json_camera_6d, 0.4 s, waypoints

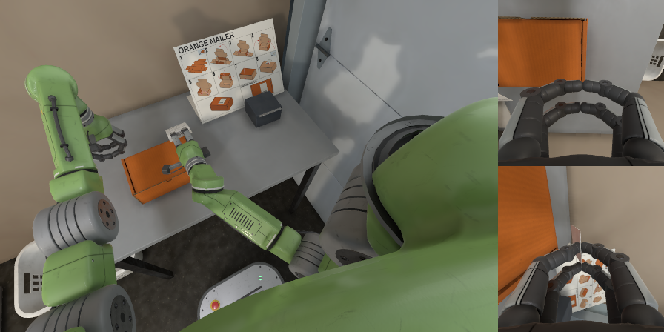R -223 -96 738, -47 -61 64, -12 -67 -73, 0, tips 18 -5 145, 18 6 145, -18 6 146, -18 -4 146. L -419 -42 698, 0 50 87, -88 41 -24, 0, tips 19 8 130, 18 -5 130, -18 -7 130, -18 7 130. Base. Camera 1553, 0 -51 -86
{"right": {"position": [-0.223, -0.096, 0.738], "rotation": [-0.875, 0.418, -0.244, -0.119, -0.674, -0.729], "gripper": 0.000, "thumb": [0.018, -0.005, 0.145], "index": [0.018, 0.006, 0.145], "middle": [-0.018, 0.006, 0.146], "ring": [-0.018, -0.004, 0.146]}, "left": {"position": [-0.419, -0.042, 0.698], "rotation": [0.476, 0.761, -0.441, -0.879, 0.412, -0.239], "gripper": 0.000, "thumb": [0.019, 0.008, 0.130], "index": [0.018, -0.005, 0.130], "middle": [-0.018, -0.007, 0.130], "ring": [-0.018, 0.007, 0.130]}, "base": [0.000, 0.000, 0.000]}

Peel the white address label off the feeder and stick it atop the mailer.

{"right": {"position": [-0.290, -0.038, 0.704], "rotation": [-0.872, 0.423, -0.247, -0.088, -0.632, -0.770], "gripper": 0.000, "thumb": [0.018, 0.008, 0.138], "index": [0.018, -0.015, 0.134], "middle": [-0.018, -0.017, 0.133], "ring": [-0.018, 0.019, 0.133]}, "left": {"position": [-0.419, -0.042, 0.698], "rotation": [0.476, 0.761, -0.440, -0.879, 0.412, -0.239], "gripper": 0.000, "thumb": [0.019, 0.007, 0.129], "index": [0.018, -0.003, 0.128], "middle": [-0.018, -0.005, 0.129], "ring": [-0.018, 0.005, 0.129]}, "base": [0.000, 0.000, 0.000]}
